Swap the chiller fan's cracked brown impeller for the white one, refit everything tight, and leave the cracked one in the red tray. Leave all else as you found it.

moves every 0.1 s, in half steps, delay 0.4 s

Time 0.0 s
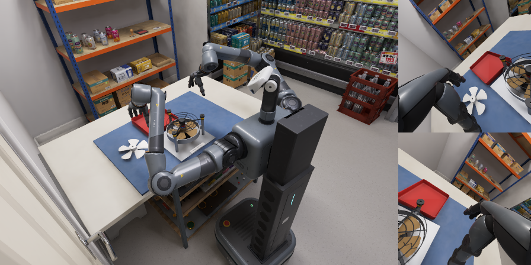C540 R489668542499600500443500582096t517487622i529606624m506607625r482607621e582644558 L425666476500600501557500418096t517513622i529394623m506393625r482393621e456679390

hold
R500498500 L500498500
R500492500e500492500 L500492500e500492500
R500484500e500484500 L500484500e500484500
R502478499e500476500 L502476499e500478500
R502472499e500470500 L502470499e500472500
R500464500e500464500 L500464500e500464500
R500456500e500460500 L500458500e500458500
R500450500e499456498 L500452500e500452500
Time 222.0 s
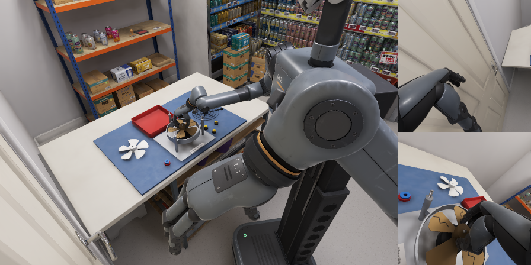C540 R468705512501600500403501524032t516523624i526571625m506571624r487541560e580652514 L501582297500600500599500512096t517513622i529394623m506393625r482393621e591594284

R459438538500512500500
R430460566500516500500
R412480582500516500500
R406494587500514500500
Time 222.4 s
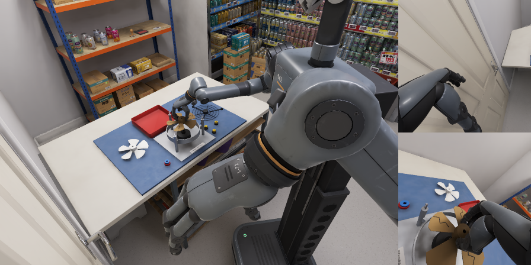C540 R467692512500600500403500526032t516523624i526572625m506571624r487542557e580649517 L501582297500600500599500512096t517513622i529394623m506393625r482393621e591594284

R406498590501514502500
R409498590503516500500
R415496585503516500500
R420500578503516503500
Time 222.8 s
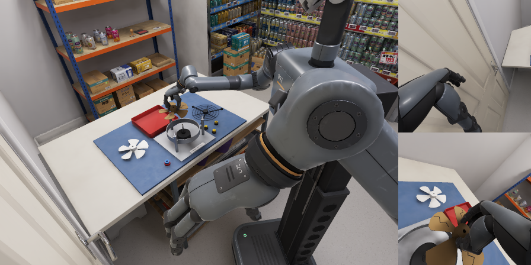C540 R455682524501600499407501536032t517523623i526572625m506571624r486542556e566647519 L502582297499600500599501512096t517513622i529394623m506393625r482393621e591594284

R436516564503514503500
R456530547503510503500
R476536527501506502500
R491534511
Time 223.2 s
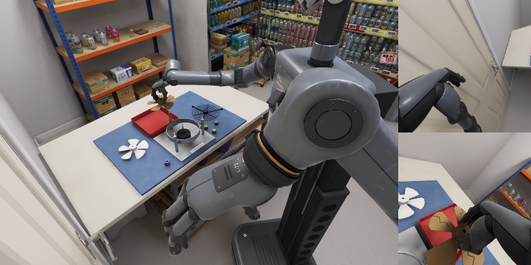C540 R436682544502600499411502546032t517523623i526572625m506571624r486542556e545641518 L501581297499600500599500512096t517513622i529394623m506393625r482393621e591594284

R498522501
Rt500512498m500494499
hold
R502500499501500502500
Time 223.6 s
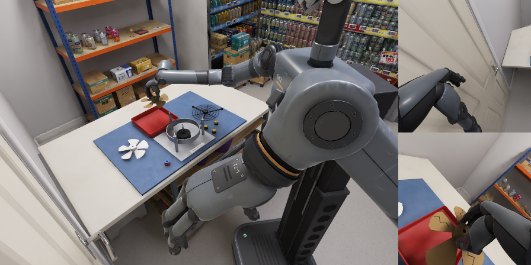C540 R426688554501600499415501552032t517523623i526572625m506571624r486542556e532637514 L501582297500600500599500512096t517513622i529394623m506393625r482393621e591594284

R500500500
hold
R500500500
R500508500e501504504 L500508500e500510500
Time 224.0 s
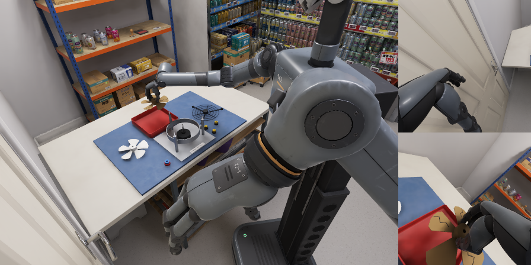C540 R426690554501600500415501552032t516523624i526572625m506571625r486542556e531637513 L501582297500600500599500512096t517513622i529394623m506393625r482393621e591594284

R500522500e501520504 L500524500e500524500
R500538500e501536502 L500540500e500540500
R500550500e499544498 L500550500e503548500
R500550500e497544497 L500550500e503548500
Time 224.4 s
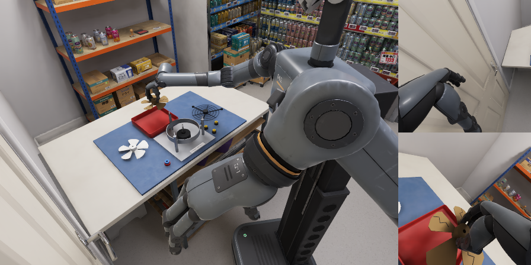C540 R426691554500600500415500552032t516523624i526572625m506572625r486542556e531638513 L501582297500600500599500512096t517513622i529394623m506393625r482393621e591594284

R502544499e499542498 L502544499e500544500
R500536500e500538500 L502538499e500540500
R500536500e498538501 L502538499e500538500
R500538500e498540501 L500538500e500538500
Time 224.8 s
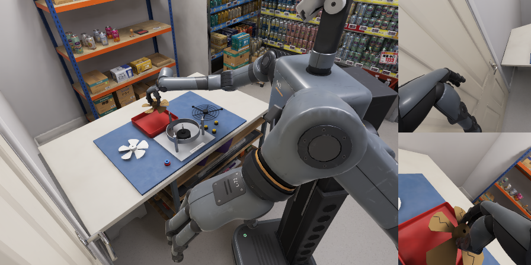C540 R426697554500600500415500552032t516523624i526572625m506572625r486542556e531644513 L501588297500600500599500512096t517513622i529394623m506393625r482393621e591602284

R500534500e501540502 L500534500e497536500
R500524500e501536504 L500524500e497528500
hold
hold
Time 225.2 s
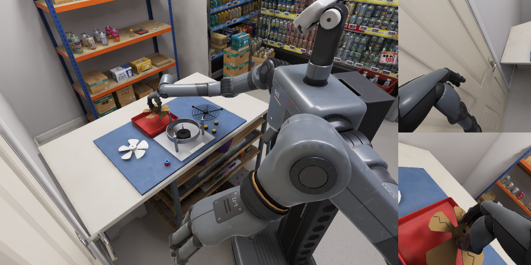C540 R426708554500600500415500552032t516523624i526572625m506572625r486542556e531653513 L501599297500600500599500512096t517513622i529394623m506393625r482393621e592611284

hold
hold
hold
R492504497
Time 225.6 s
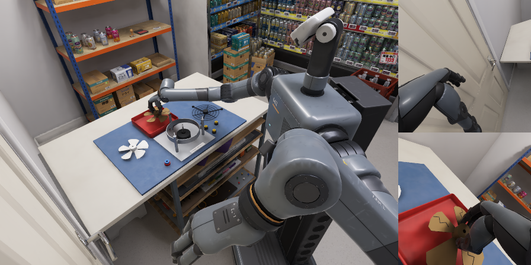C540 R425713554500600500415500552032t516523624i526572625m506572625r486542556e531660513 L501604297500600500599500512096t517513622i529394623m506393625r482393621e591617284

R482510495500502500500
R475522493
R475536490500502500500
R483542493
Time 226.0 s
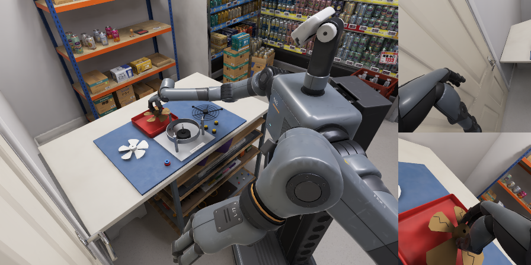C540 R425713554500600500415500552032t516523624i526572625m506572625r486542556e531659513 L501604297500600500599500512096t517513622i529394623m506393625r482393621e591617284

R493538498t502512497
R500526500
R503514500
hold
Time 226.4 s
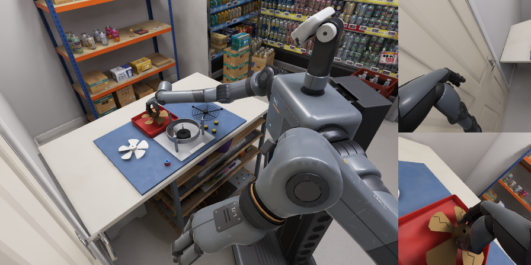C540 R421718552500600500415501553032t516523624i526572625m506572625r486542556e525658509 L501604297500600500599500512096t517513622i529394623m506393625r482393621e591617284

hold
R500500500
hold
hold
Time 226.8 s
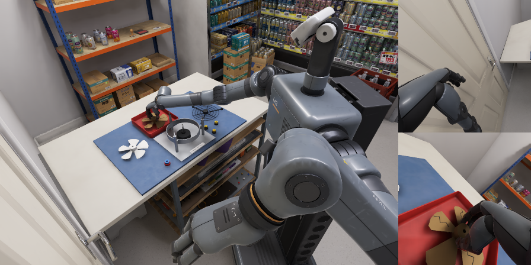C540 R420724552500600500415500553032t517523623i526572625m506571625r486542556e522658506 L501604297500600500599500512096t517513622i529394623m506393625r482393621e591617284

R500502500
R500504500
R500506500
R500508500
R500508500
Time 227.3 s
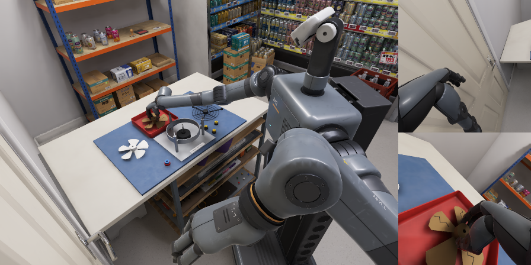C540 R420724552500600500415500553032t517523623i526572625m506571625r486542556e522658506 L501604297500600500599500512096t517513622i529394623m506393625r482393621e591617284

R500508500
R500500500
hold
hold
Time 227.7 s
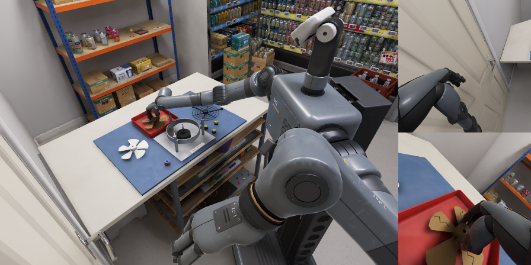C540 R420726552500600500415500553032t517523623i526572625m506571625r486542556e521658505 L501604297500600500599500512096t517513622i529394623m506393625r482393621e591617284

hold
hold
hold
Rt501511498m500494498
